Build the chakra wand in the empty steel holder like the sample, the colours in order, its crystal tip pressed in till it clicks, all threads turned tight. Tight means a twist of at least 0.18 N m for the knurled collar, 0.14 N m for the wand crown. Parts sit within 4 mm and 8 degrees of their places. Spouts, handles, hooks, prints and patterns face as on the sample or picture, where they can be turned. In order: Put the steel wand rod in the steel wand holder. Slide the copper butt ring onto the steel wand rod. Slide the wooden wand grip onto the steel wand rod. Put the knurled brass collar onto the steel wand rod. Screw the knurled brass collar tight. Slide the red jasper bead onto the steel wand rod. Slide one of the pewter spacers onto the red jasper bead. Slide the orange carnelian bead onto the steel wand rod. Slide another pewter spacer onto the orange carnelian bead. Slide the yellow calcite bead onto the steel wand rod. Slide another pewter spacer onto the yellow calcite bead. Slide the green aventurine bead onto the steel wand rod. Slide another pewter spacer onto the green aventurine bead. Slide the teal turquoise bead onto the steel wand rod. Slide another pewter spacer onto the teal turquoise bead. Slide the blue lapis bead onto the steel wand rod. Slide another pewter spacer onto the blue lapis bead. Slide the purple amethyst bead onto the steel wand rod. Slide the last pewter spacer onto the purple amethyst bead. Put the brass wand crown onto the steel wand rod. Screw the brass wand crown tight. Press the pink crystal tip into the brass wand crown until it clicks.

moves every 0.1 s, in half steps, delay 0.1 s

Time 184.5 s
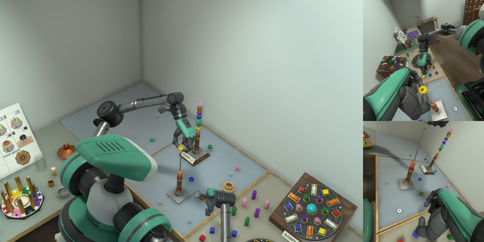C540 R537845515481598501504500600016t517525606i517568608m506544574r490540566l479539559e537817409 L509804559480595476424500565008t518470606i518438608m506456566r490459560l479460554e429795604

L500508500
L500508500
L499508499
L499504499
hold
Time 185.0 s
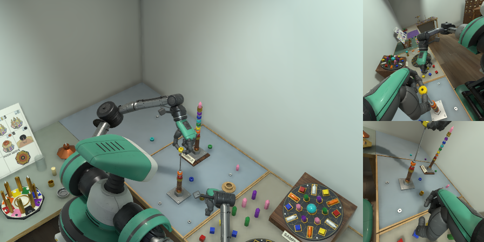C540 R537845515481598501504500600016t517525606i517568608m506544574r490540566l479539559e537817409 L509806559480595476424501565008t518470606i518438608m506456566r490459560l479460554e428797605

hold
hold
L500508500
L499522501
L499540501
R500498500 L499556499e489520509
